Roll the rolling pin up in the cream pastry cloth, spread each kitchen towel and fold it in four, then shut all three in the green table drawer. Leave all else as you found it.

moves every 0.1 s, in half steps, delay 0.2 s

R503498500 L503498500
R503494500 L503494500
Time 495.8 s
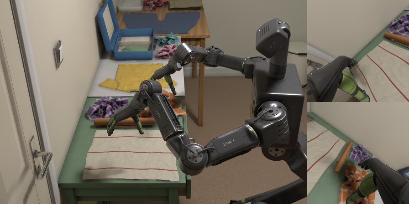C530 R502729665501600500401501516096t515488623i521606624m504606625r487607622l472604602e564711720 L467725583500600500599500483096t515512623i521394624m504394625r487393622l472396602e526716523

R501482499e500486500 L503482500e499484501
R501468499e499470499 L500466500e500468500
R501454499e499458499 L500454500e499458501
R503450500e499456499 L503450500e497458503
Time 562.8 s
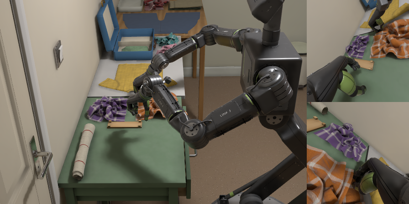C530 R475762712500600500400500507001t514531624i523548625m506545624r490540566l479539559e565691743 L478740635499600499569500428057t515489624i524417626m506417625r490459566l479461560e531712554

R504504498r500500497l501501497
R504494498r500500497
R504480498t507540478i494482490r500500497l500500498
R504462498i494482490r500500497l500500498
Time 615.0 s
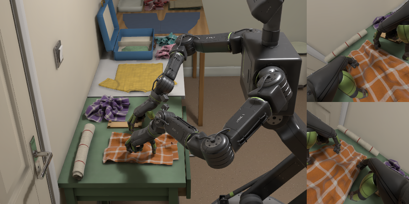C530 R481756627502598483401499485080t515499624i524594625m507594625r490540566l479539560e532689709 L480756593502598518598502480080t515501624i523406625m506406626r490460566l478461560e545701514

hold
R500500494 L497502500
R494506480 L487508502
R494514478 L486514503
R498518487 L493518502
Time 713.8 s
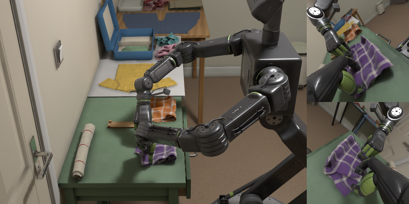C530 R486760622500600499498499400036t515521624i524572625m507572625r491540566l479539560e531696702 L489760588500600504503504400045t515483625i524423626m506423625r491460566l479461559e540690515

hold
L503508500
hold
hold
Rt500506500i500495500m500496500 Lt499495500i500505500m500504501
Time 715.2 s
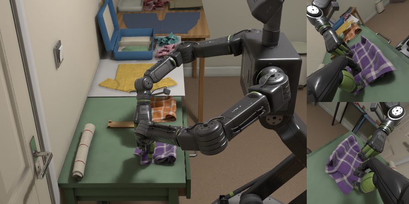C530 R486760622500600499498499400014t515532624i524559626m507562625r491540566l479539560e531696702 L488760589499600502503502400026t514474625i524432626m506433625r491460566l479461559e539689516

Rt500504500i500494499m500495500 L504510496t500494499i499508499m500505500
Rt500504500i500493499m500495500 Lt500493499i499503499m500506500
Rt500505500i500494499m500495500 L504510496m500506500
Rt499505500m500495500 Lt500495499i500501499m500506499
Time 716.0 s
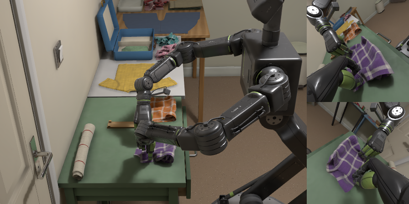C530 R486760622500600499498499400000t515541625i525550626m507550626r491540566l479539560e531696702 L488760589499600502503502400011t515465625i524438625m507440626r491460566l479461559e539690516

Rt501517494i497491497m498491495r500501498l500501498 Lt502485494i499509497m499511496r500500497l500500498
Rt502526490i495488495m498487493r500500497l500500497 Lt503477490i498513496m499514494
Rt503527489i495487495m498486493l501500497 Lt503477490i498513496m499515494r500500497l501500497
Rr499500497l501500497 Lr499500497
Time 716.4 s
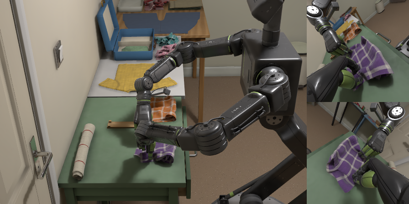C530 R486760622500600499498499400000t515543625i525549625m506549626r491541564l479539558e531696702 L488760589499600502503502400007t514462624i524439625m506440626r491460564l479461558e539690516

Rm499487492r499500497 Lt504478491l501499498
Rr500500497l500500498 Lr500500497l500499498
Rr500501497l500500498 Ll500500498
Rm499494496r500501497l500501498 Lr500499497l500500498
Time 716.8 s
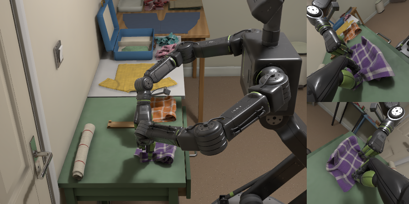C530 R486760622500600499498499400000t517549624i528550626m506544624r490540561l479539555e531696702 L488760589499600502503502400006t513461624i524440625m506441626r490460561l479460555e539690516

Rt501516492m500496498l500501498 Lr500499497l500499498
Rr500501498l500501498 Ll500499498
Lr500499498
Rm500496498r500501499l500501499 Ll500499499
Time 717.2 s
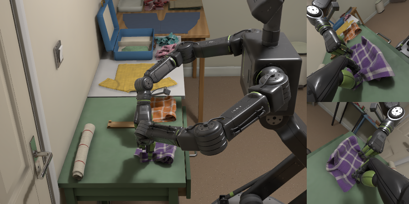C530 R486760622500600499498499400000t516554622i527549625m505540621r490541557l478540552e531696702 L488760589499600502503502400006t513461624i524440625m506441626r490459557l478459552e539690516

Rr499501499l500501499 Lr499499499
Rr499502499 Lr499499499
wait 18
R502496504 L504506496
R502486504 L504496496
R502472504e496478504 L504482496
R503456506 L503462497
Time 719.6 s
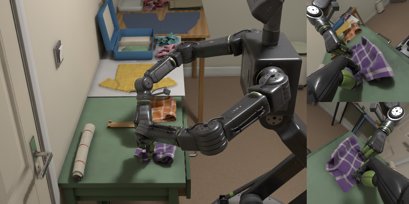C530 R486759622500600499498499400000t516555622i527549625m505540622r489543556l478542551e531696702 L488760589499600502503502400005t513461624i524440625m506441626r490457556l478458551e539690516

R502446507 L503448497497500500500
R503448506 L503450497
R502458504 L501458496
R502476504 L501476496
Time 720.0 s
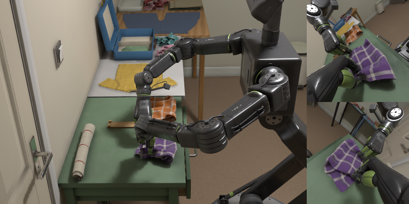C530 R486751622500600499498499400000t516555622i527549625m505540622r489543556l478542551e530691704 L489753589500600502503502400004t514459623i524440625m506441626r490457556l478458551e540686515

hold
hold
hold
hold
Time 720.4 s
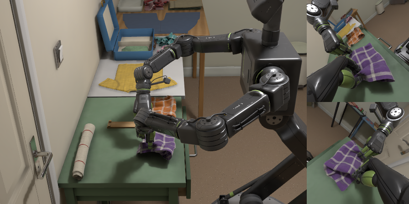C530 R486746622500600499498499400000t516555622i527549625m505540622r489543556l478542551e530688704 L489748589500600501503501400004t514459623i524440625m506441626r490457556l478458551e540684514

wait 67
R504490504501498501500 L504492496
R509480503 L507482496
R513468504501496501500 L511468497e504480493
R517456502501494501500 L513454495497498500500e505474491
R517438500501494499500 L510438496e503468491
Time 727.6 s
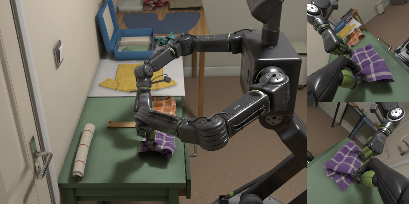C530 R487744621500600500499500400000t516555622i527549625m505540622r489543556l478542551e530687705 L489745589500600501503501400003t514459623i524440625m506442626r490457556l478458551e540683513

R514426497501496499500e496464502 L507428496497500500500e503466494
R510420498i493488495e496456499 L503418494497504500500e499470499
R501410496e496450496 L491408495e496462504
R496416496500504500500 L484416493499504499500e493464510
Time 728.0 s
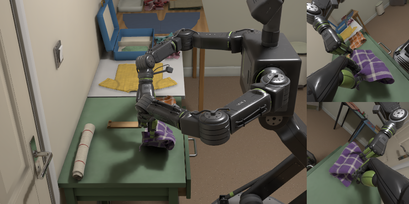C530 R489730621500600500502500400000t516555622i527549625m505540622r489543556l478542551e530682706 L491732588500600500503500400003t514459623i524440625m506442626r490457556l478458551e541677511

R486412495500506500500 L477414492499506499500
R479414493 L472416492499506499500
R473416494500502500500e491458469 L467418491
R467424494e491460463 L463424492500502500500
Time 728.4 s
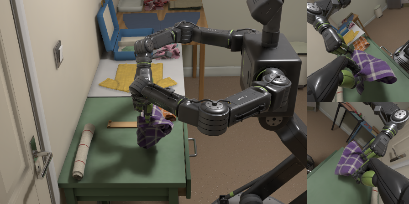C530 R487712619500600500499500400000t516555622i527549625m505540622r489543556l478542551e529672704 L487714587500600500499500400003t514459623i524440625m506442626r490457556l478458551e540669513

R463428495500502500500e490462458 L462430494
R467442497 L467444494
R473450496 L472452495
R483466498 L482466496
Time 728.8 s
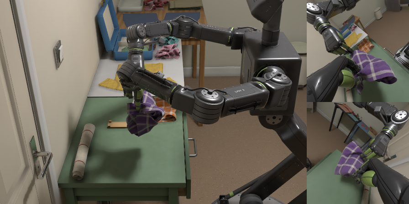C530 R479697617500600500497500400000t516555622i527549625m505540622r489543556l478542551e527664697 L478698585500600500498500400003t514459623i524440625m506442626r490457556l478458551e536662519

R492478500 L490478499
R496488502 L496490499
R500494503 L500496500
hold
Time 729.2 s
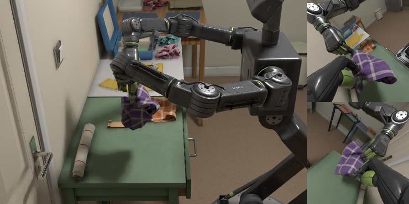C530 R475691616500600500497500400000t516555622i526549625m505540622r489543556l478542551e526660691 L474692585500600500498500400003t514459623i524440625m506442626r490457556l478458551e534659524

hold
hold
hold
hold
hold
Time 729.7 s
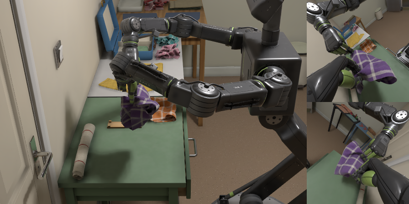C530 R475691616500600500497500400000t516555622i526549625m505540622r489543556l478542551e526660690 L474692585500600500498500400003t514459623i524440625m506442626r490457556l478458551e533659524

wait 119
R507492504500496503500 L506500503503498500500
R509486505499494504500 L509500505507496501500
R516474507499492507500 L513502510513494501500
R520464508499488510500 L519502515520492502500
R524456509499484513500 L525504521527488501500
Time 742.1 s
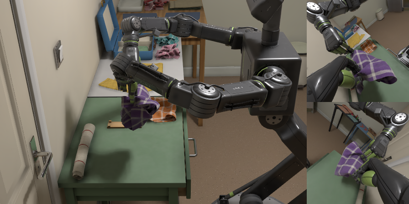C530 R475690617498600500500500400000t516555622i526549625m505540622r489543556l478542551e526660691 L475692585500600503499503400003t514459623i524441625m506442626r490457556l478458551e534660523

R527452509498482514500t502514493 L528504526531486502500
R530450509496482516500i494489495e510478518 L528502529533486503500
R530450509498480517500 L529498533533486503500
R529450511498480517500t500489503i498503501m501511504r500498503l501499503 L528496538533486503500
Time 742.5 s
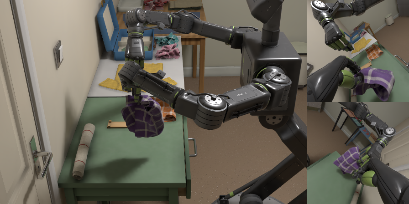C530 R479681618489599498510499401000t515554622i526548625m505539621r489543556l478542551e528656695 L479693590498598521507521402003t514459623i524441625m506442626r490457556l478458551e539666515

R529450511496482516500t499488504i499503500r500498506l501498505 L526492539533488506500e525526474
R523456511496484513500t499489503r500498507l501498506 L525494538528488505500
R520462508497486511500t498490502i500500499m500510504r500499505l501499505 L522492535524490504500
R516476507500490508500t498491502i501500500m500509504r500499503 L515494525518492504500
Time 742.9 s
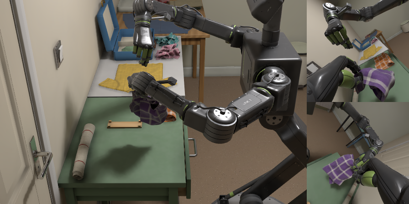C530 R485671620477597494525499403000t515553622i525550626m505541620r490542559l478540553e530652699 L484692598491590543515544412003t514459623i524441625m506442626r490457556l478458551e545673507

R511484505500494506500t498492502i501500500m499508505l500500501 L510496515511496503500
R506490503t498493502r500500499l500500499
Rt497493502r500501498l500500498
Rr500501498l501501498 L503496503
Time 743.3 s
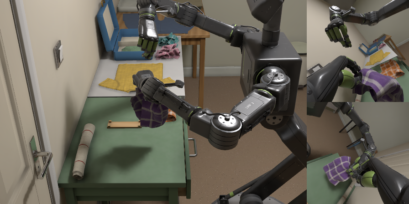C530 R488665621471595491533500405000t515554621i525550625m505541620r490540564l479539558e531650700 L487691604486583555519556420003t514459623i524441625m506442626r490457556l478458551e548676505

Rt497492502i501501501m499508505r500501498l501501498
hold
Rm498508505r500500499l500500499
Rt496493502 L502498504
